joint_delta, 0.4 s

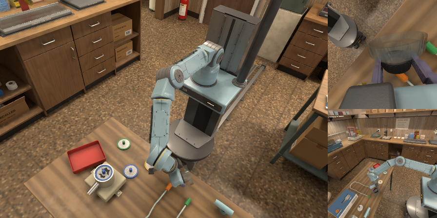R joints 2 77 40 58 -40 85 -145, 632 225 848, -42 32 -85, 59 80 1, 53. Torso joints 581. Base. Camera 1064 380 1706, -58 -37 -72, -61 79 9

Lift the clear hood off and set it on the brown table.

R475422449544453406590490 B500500500
